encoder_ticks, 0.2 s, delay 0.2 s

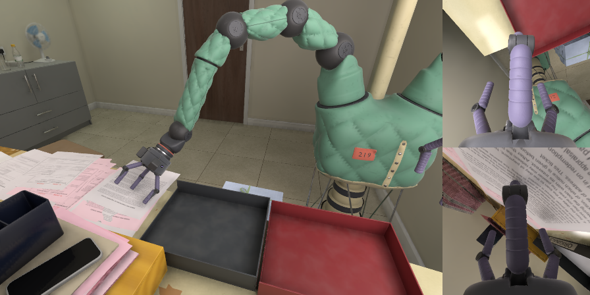R joints 61 41 29 67 -44 -30 107, 483 -734 41, 71 -41 -57, -45 36 -82, 102. L joints -23 34 15 96 -26 47 42, 495 -5 228, 0 0 -100, 0 -100 0, 102. Torso joints 231. Camera 931 -309 498, -84 -25 -48, -29 96 0
2744,2516,2383,2808,1547,1709,3263,102,1789,2430,2216,3141,1755,2578,2530,102,231

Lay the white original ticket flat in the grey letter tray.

2798,2401,2488,2911,1660,1557,3139,80,1789,2429,2216,3141,1754,2578,2531,102,231
